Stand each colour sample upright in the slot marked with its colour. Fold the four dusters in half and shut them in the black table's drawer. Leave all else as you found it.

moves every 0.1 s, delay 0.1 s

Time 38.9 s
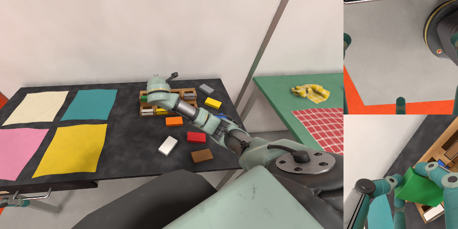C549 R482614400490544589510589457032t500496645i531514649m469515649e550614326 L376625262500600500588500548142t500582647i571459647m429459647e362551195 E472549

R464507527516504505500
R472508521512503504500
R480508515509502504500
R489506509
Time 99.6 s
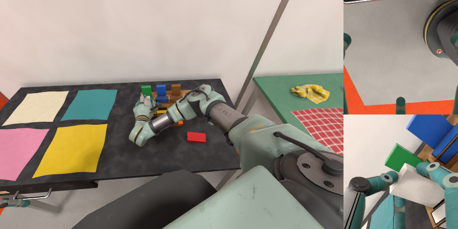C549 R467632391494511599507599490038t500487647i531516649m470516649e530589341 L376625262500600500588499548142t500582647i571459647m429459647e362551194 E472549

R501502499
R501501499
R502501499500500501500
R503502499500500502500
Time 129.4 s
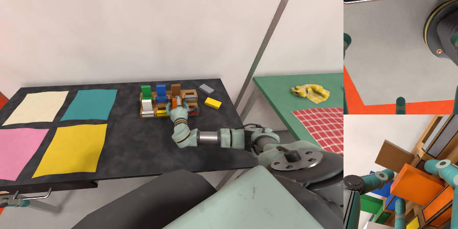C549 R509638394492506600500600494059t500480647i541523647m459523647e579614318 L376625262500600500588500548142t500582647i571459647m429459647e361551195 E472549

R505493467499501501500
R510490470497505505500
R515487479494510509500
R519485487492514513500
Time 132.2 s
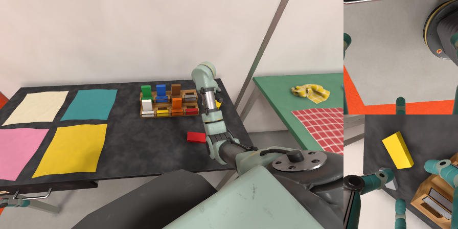C549 R554634400532586540406532508059t500481647i541523647m459523647e546621318 L376625262500600500588500548142t500582647i571459647m429459647e361551194 E472549

R524507509491517516500
R524507509491517516500
R525508508491517516500
R525510508490517516500
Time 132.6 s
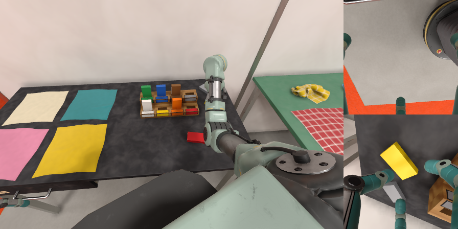C549 R561637402522595524404516523059t500481647i541523647m459523647e545614326 L376625262500600500588500548142t500582647i571459647m429459647e361551194 E472549

R525513508490517516500
R523517508491516515500
R522520508492515514500
R519519506493513512500
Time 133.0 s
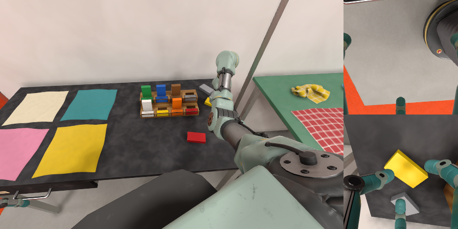C549 R568642405508599510409503540059t500481647i541523647m459523647e550605333 L376625262500600500588500548142t500582647i571459647m429459647e361551194 E472549

R516518504494511510500
R510517502
R505519500
R501519499500501501500
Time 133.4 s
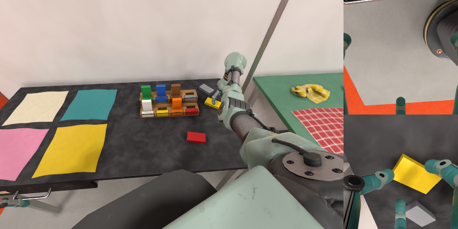C549 R573649407496600502415496552059t500481647i541523647m459523647e558597337 L376624262500600500588500548142t500582647i571459647m429459647e361551194 E472549

R500520498
R500517498
R501514498
R501509498
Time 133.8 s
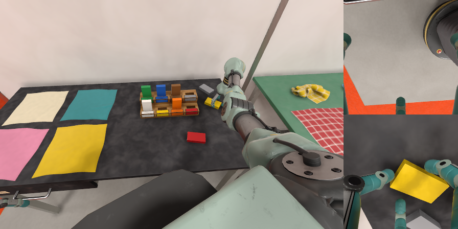C549 R573655407495600502415495553059t500481647i541523647m459523647e560598337 L376625262500600500588500548142t500582647i571459647m429459647e361551194 E472549

R501506498
R500502499
hold
hold
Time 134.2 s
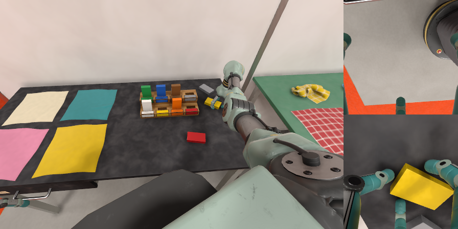C549 R573658407496600502415495553059t500481647i541523647m459523647e561598337 L376624262500600500588500548142t500582647i571459647m429459647e361551194 E472549

hold
Rt500501500
hold
R499499498
R499499497t500501500
R499499497
Rt500499500
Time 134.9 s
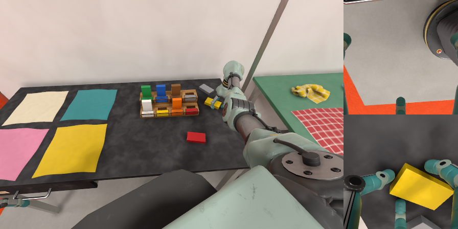C549 R573658407496600502415495553059t500481647i541523647m459523647e561598337 L376624262500600500588500548142t500582647i571459647m429459647e361551194 E472549

hold
Rt500497500
hold
Ri492496500m509496500
Rt500506500i489494500m510495501
Rt500510501m510495501
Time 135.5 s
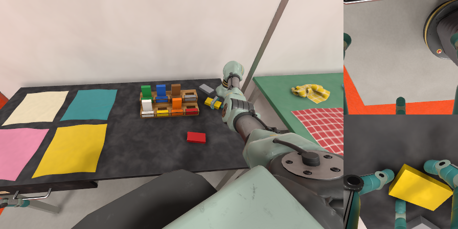C549 R573659407496600502415495553055t500480646i538522647m462522647e561598336 L376625262500600500588500548142t500582647i571459647m429459647e361551194 E472549

Ri490494500m509494501
Ri490494500m510494500
Ri490495499m511494499
Ri488495499m512494498
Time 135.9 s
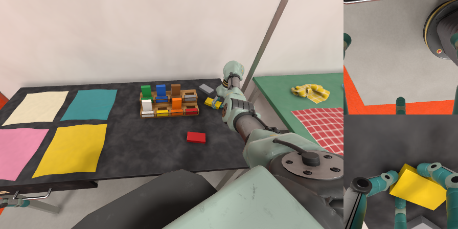C549 R573658407496600502415495553039t500487648i531516649m469517649e561598337 L376624262500600500588500548142t500582647i571459647m429459647e361551195 E472549

Ri488495498
hold
Rm511496498
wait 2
R500497499
R500492499
R500482499
R499471498
R496457495501498498500
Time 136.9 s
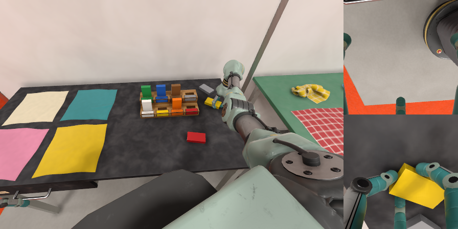C549 R573657407496600502415495553039t500486649i530516649m469516649e560598336 L376625262500600500588500548142t500582647i571459647m429459647e361551194 E472549

R492447491503495496500
R484451485505491492500
R479461478507487488500
R474474473507485485500
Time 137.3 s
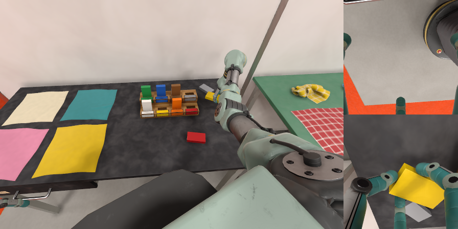C549 R571642405499600505413497549039t500486649i530516649m469516649e553600336 L376624262500600500588500548142t500582647i571459647m429459647e361551194 E472549

R472480472508484484500e463534473
R472483472508484484500
R472485473508483485500
R472485474508483485500e472527470
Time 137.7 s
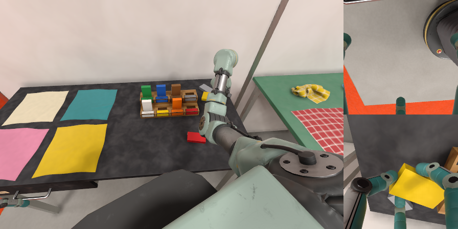C549 R563634397515598515406509534039t500486649i530516649m469516649e540611328 L376625262500600500588500548142t500582647i571459647m429459647e362551194 E472549

R472486475508483485500e474524469
R472487477509484485500e479523469
R472489480509484484500e490523470
R472491483509484485500
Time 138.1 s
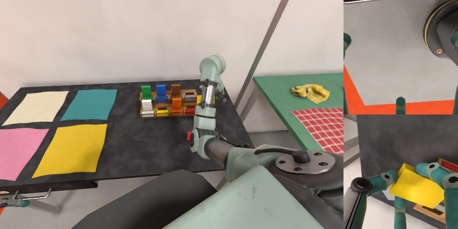C549 R554630390527592528404523517039t500486649i530516649m469516649e531619318 L376625262500600500588500548142t500582647i571459647m429459647e361551194 E472549

R473492485508483484500
R473493487508483485500
R473493487508483485500
R472494487509484485500
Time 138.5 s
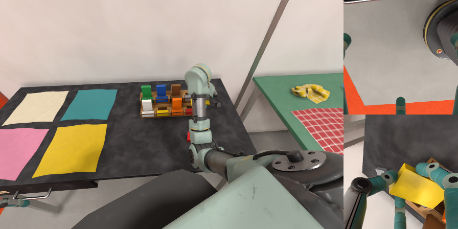C549 R545627385536583543408539502039t500486649i530516649m469516649e532627310 L376625262500600500588500548142t500582647i571459647m429459647e362551195 E472549

R472493487509484485500
R473493487509483485500
R474493487509483485500
R473494487508483485500
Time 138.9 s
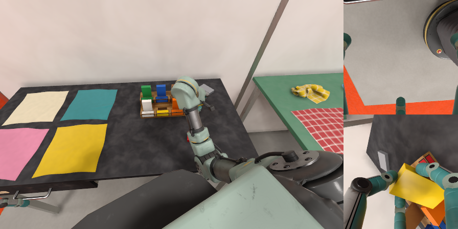C549 R535625381540571558417555491039t500486649i530516649m469516649e538631304 L376625262500600500588499548142t500582647i571459647m429459647e362551195 E472549

R473495488509484485500
R473496490509484485500
R473497493509483485500e528496507
R473499496508483485500e528493512
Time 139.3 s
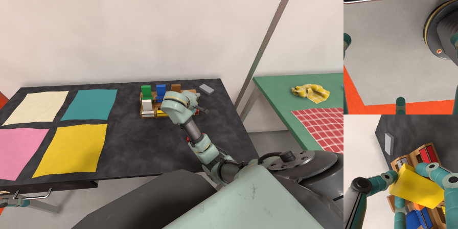C549 R526623378539557572430570483039t500486649i530516649m469516649e545633301 L376625262500600500588499548142t500582647i571459647m429459647e361551195 E472549

R473502499508483485500
R473504501508483484500
R473504502509483485500
R473504502509483485500
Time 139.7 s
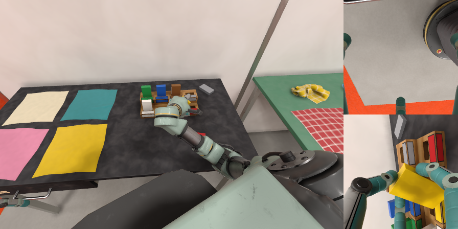C549 R517623378534543584448582478039t500486649i530516649m469517649e554631305 L376625262500600500588500548142t500582647i571459647m429459647e361551195 E472549

R473504502509483485500
R473504503509483485500
R474504503509483485500
R474504504509483485500
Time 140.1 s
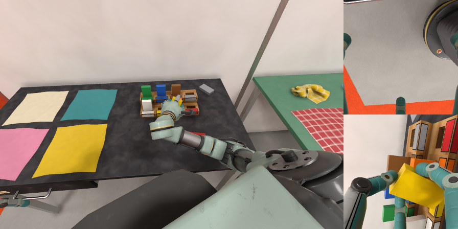C549 R507624379523529593468592479039t500486649i530516649m469516649e560626311 L376625262500600500588500548142t500582647i571459647m429459647e361551195 E472549

R474505505508484485500
R474507511508484485500
R474509518508484485500
R476511525507486487500
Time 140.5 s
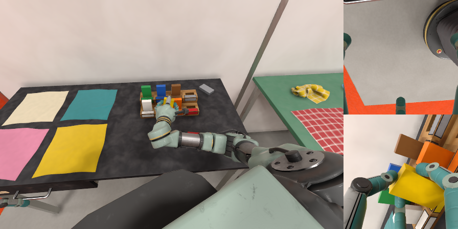C549 R497626381510517598488598484039t500486649i530516649m469516649e562621318 L376625262500600500588500548142t500582647i571459647m429459647e361551195 E472549

R479512528506488489500
R485510525504491492500
R490507519503493494500
hold
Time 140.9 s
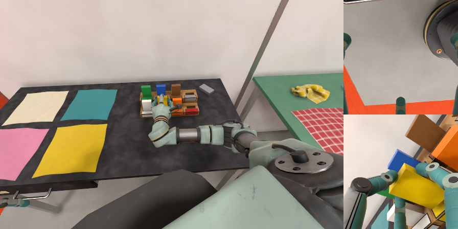C549 R489630389497509600503600491039t500486649i530516649m469516649e561614325 L376625262500600500588500548142t500582647i571459647m429459647e362551195 E472549

R499501504
Re498496504
hold
hold
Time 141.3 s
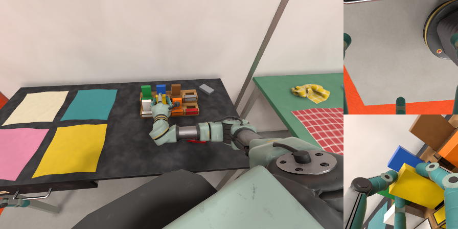C549 R488631392494508600506600492039t500486649i530516649m469516649e560613326 L376625262500600500588500548142t500582647i571459647m429459647e361551194 E472549

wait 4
R502498500
hold
hold
R502500500501500500500
R502502500502500500500
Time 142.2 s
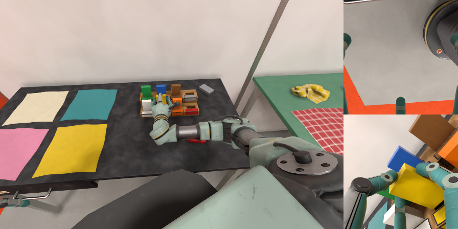C549 R488631392494508599506600492039t500486649i530516649m469516649e560612327 L376625262500600500588500548142t500582647i571459647m429459647e361551195 E472549

R502504500
R501504500502500500500
R501504500
R501504499
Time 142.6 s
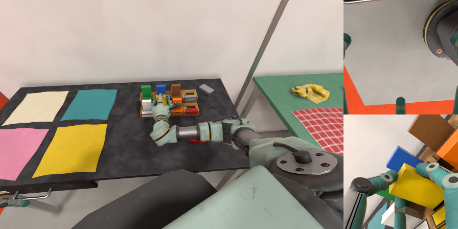C549 R488632392494506600506600494039t500486649i530516649m469516649e560612327 L376625262500600500588500548142t500582647i571459647m429459647e361551195 E472549

R500503499
hold
R500501499
R501501499500500501500
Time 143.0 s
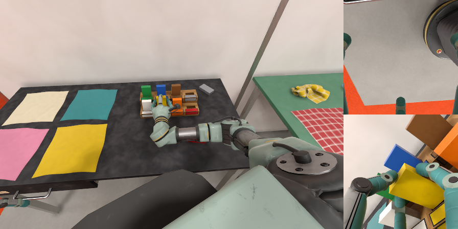C549 R488633392494506600506600495039t500486649i530516649m469516649e560613326 L376625262500600500588500548142t500582647i571459647m429459647e361551195 E472549

R502503500500500502500
R503503500500500503500
R504503500
R503501499500500502500
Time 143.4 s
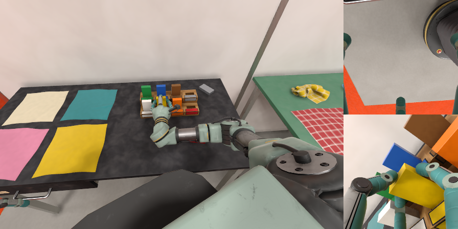C549 R488634393494506600505600495039t500486649i530516649m469516649e560613326 L376625262500600500588499548142t500582647i571459647m429459647e362551195 E472549

hold
hold
hold
R502500500500500501500
R503502500500500502500
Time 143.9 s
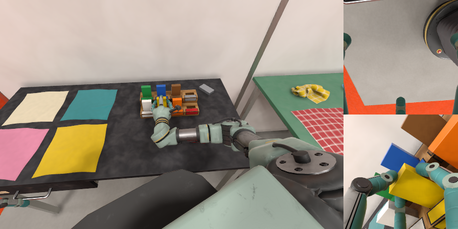C549 R489635392494505600503600495039t500486649i530516649m469516649e560614325 L376625262500600500588500548142t500582647i571459647m429459647e361551195 E472549

R503505500500500503500
R503506500
R502506500
R502505499
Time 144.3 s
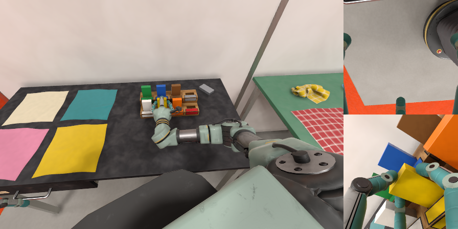C549 R489637393494505600501600495039t500486649i530516649m469516649e560614325 L376625262500600500588500548142t500582647i571459647m429459647e361551195 E472549

R501504499
R501503499
hold
hold
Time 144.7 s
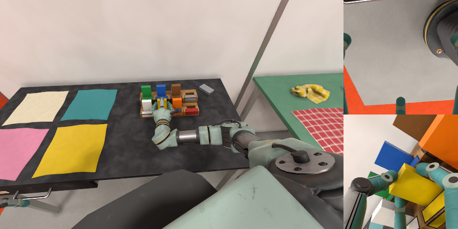C549 R489638393494505600501600495039t500486649i530516649m469516649e560615324 L376625262500600500588500548142t500582647i571459647m429459647e362551195 E472549

hold
Rt500491500i510506500m491505500
Rt500492498i513507500m487507500
Rt500492498i513508500m487508500
Rt500494499i510506499m491506499
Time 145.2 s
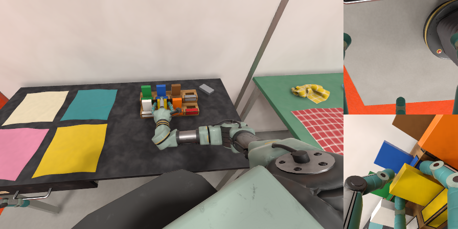C549 R489639393494505600501600495055t500480648i538520649m461521650e560615324 L376625262500600500588500548142t500582647i571459647m429459647e361551195 E472549

Rt500499500i502502498m499502498
Rt500502500i499500498m502500498
Rt500504500i497499498m503499498
Ri498500499
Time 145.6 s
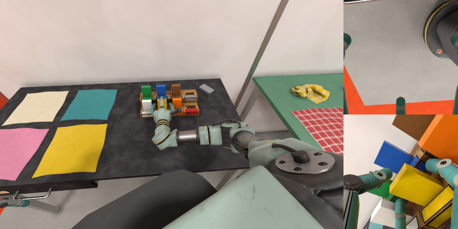C549 R489639393494505600501600495062t500478647i542523648m458524648e560615324 L376625262500600500588499548142t500582647i571459647m429459647e361551195 E472549

hold
hold
R502498493
R503497485
R504496473
